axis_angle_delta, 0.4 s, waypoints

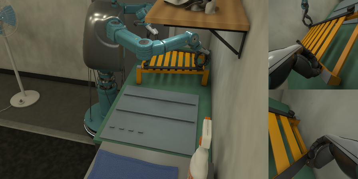R 604 -397 152, 0 0 -100, 98 21 0, 38, tips 15 20 124, 24 73 125, 7 73 125. L 361 -39 150, -1 0 -100, -79 61 1, 29, tips 16 -24 124, 24 -68 126, 6 -69 125. Base. Camera 70 -1638 852, 8 82 -57, 99 -10 -1

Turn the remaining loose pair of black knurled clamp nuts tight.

right position: 0.0 0.0 0.0; rotation: -0.09 -0.21 -0.97 0.2; gripper: 3.8; thumb: 0.0 0.0 0.0; index: 0.0 0.0 0.0; middle: 0.0 0.0 0.0
left position: 0.1 -0.1 0.0; rotation: -0.01 -0.16 -0.99 3.6; gripper: 1.7; thumb: 0.0 -1.2 -0.3; index: -0.1 0.8 -0.2; middle: 0.0 0.5 -0.2
base: 0.0 0.0 0.0
